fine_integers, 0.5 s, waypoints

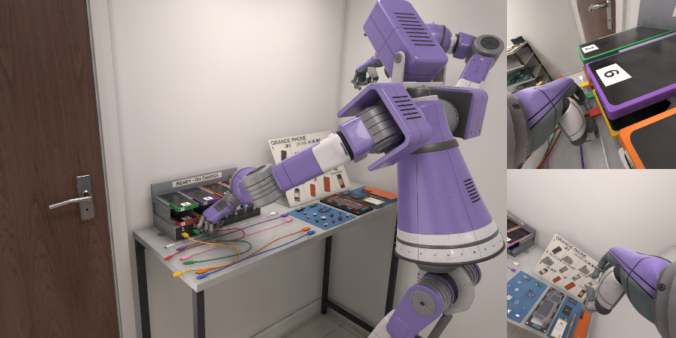R 400 -274 1331, 0 0 -100, 100 0 0, 11, tips 17 28 106, 17 66 108, 6 43 74, -10 40 66. L 547 355 863, 34 -1 -94, 2 -100 2, 8, tips 14 -31 107, 18 -62 109, 7 -45 62, -10 -43 56. Base. Camera -479 1000 1428, 74 -61 -27, -63 -78 1
40013,-27371,133103,-22190,-22233,1,1149,1738,2821,10647,1735,6622,10754,618,4318,7414,-1001,4032,6585,54717,35468,86324,30767,306,5452,774,1444,-3072,10662,1798,-6174,10850,674,-4518,6250,-992,-4293,5556,0,0,0

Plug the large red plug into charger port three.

40044,-27369,133179,-22207,-22219,2,1082,1685,2816,10528,1724,6632,10757,573,4348,7402,-1013,4012,6656,53155,35451,85924,30749,295,5430,902,1647,-3062,10573,1787,-6416,10764,675,-4417,6972,-989,-3982,6285,-2,-11,0
